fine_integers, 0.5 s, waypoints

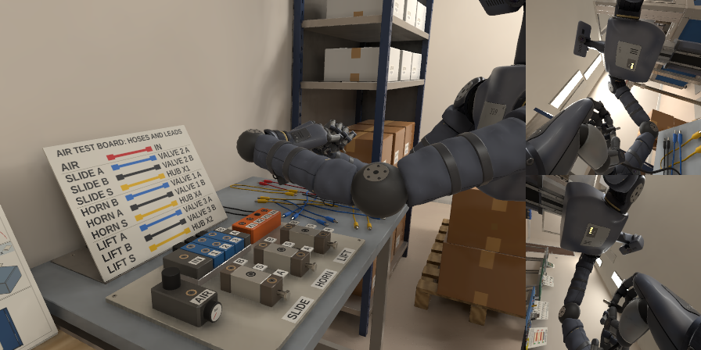R 440 -74 1068, -6 100 -4, -76 -2 65, 0, tips 18 36 106, 19 56 107, 7 45 63, -10 43 56, -22 42 51. L 467 -30 1052, -39 -76 -52, 77 5 -64, 13, tips 18 -27 106, 17 -67 107, 6 -43 74, -9 -40 66, -21 -39 60. Base. Camera 449 938 1251, 18 -95 -25, -98 -19 0
43974,-7367,106768,-8682,17381,17110,0,1812,3594,10608,1861,5635,10716,669,4464,6303,-1025,4276,5610,-2194,4154,5062,46731,-3028,105244,14864,21821,-14673,1269,1784,-2734,10610,1747,-6658,10746,605,-4348,7411,-949,-4023,6615,-2090,-3915,5998,0,0,0

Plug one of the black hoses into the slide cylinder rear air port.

44199,-6438,105172,-9261,17371,17371,0,1999,5362,9695,2381,3747,9131,670,4472,6304,-1060,4220,5593,-2153,4156,5051,46702,-3045,105262,14864,21821,-14674,1248,1704,-2737,10546,1742,-6666,10749,611,-4341,7498,-949,-4016,6603,-2145,-3946,5951,-1,-1,-1
